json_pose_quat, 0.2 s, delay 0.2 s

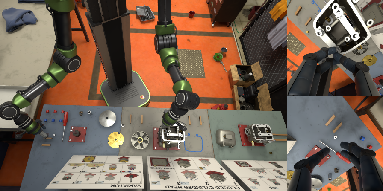R 323 -619 130, 0 0 -100, -94 -33 0, 25, tips 0 -22 145, 12 20 147, -12 20 147. L 626 -5 249, -3 9 -100, 22 -97 -9, 0, tips 0 3 141, 12 -6 146, -12 8 139. Base. Camera 740 -253 1080, -34 23 -91, 48 88 4
{"right": {"position": [0.323, -0.619, 0.130], "rotation": [0.001, -0.815, 0.579, 0.000], "gripper": 0.025, "thumb": [0.000, -0.022, 0.145], "index": [0.012, 0.020, 0.147], "middle": [-0.012, 0.020, 0.147]}, "left": {"position": [0.626, -0.005, 0.249], "rotation": [0.046, -0.992, -0.114, 0.008], "gripper": 0.000, "thumb": [0.000, 0.003, 0.141], "index": [0.012, -0.006, 0.146], "middle": [-0.012, 0.008, 0.139]}, "base": [0.000, 0.000, 0.000]}

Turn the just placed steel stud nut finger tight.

{"right": {"position": [0.324, -0.618, 0.130], "gripper": 0.026, "thumb": [0.000, -0.022, 0.146], "index": [0.012, 0.021, 0.147], "middle": [-0.012, 0.021, 0.147]}, "left": {"position": [0.627, -0.005, 0.249], "rotation": [0.046, -0.993, -0.113, 0.009], "thumb": [0.000, -0.007, 0.135], "index": [0.012, 0.009, 0.139], "middle": [-0.012, 0.009, 0.139]}}
